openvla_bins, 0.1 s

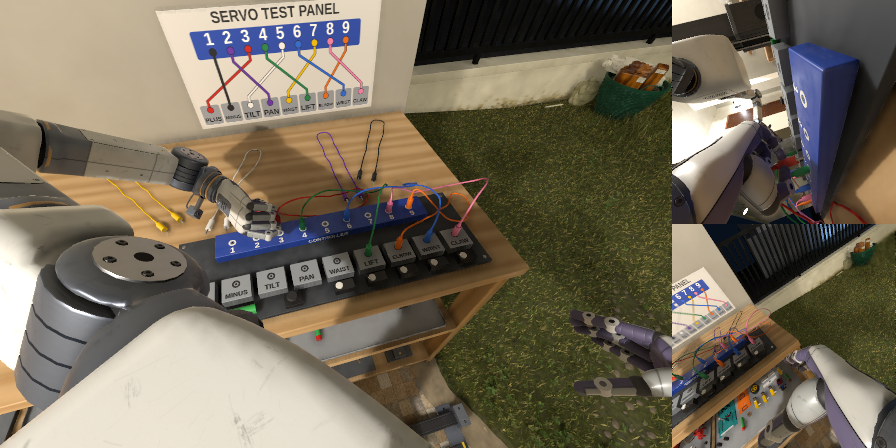R 351 178 399, -76 6 64, 51 -55 66, 96, tips 15 -12 123, 21 106 124, 4 106 125, -13 107 122, -28 104 102. L -114 -4 603, 88 11 46, -25 -71 66, 2, tips 17 -34 106, 19 -57 108, 7 -45 62, -10 -43 56, -22 -42 50. Base. Head 40 50. Camera 527, 0 -64 -77

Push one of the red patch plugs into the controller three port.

128 128 128 128 128 128 255 128 128 128 128 128 128 128 128 128 128 128 128 128 128 128 128 129 129 128 128 128 1 128 128 128 128 128 128 128 128 128 128 128 128 128 128 128 128 128 128 128 128
